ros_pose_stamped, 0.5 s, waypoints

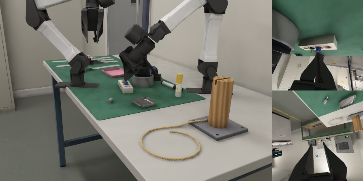R 184 -188 227, 84 20 -51, -26 96 -5, 34. L 96 -64 51, -25 -66 -71, 94 -34 -1, 2. Camera 1181 83 372, -94 -9 -32, -10 99 2
right_pose: {position: {x: 0.1844, y: -0.1884, z: 0.2270}, orientation: {x: -0.127, y: 0.859, z: 0.044, w: 0.493}}
right_gripper: {position: 0.0340}
left_pose: {position: {x: 0.0964, y: -0.0637, z: 0.0511}, orientation: {x: 0.757, y: 0.531, z: -0.314, w: 0.214}}
left_gripper: {position: 0.0024}

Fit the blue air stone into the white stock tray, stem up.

right_pose: {position: {x: 0.1845, y: -0.1885, z: 0.2269}, orientation: {x: -0.127, y: 0.859, z: 0.044, w: 0.493}}
right_gripper: {position: 0.0337}
left_pose: {position: {x: 0.0967, y: -0.0641, z: 0.0434}, orientation: {x: 0.756, y: 0.530, z: -0.317, w: 0.216}}
left_gripper: {position: 0.0002}
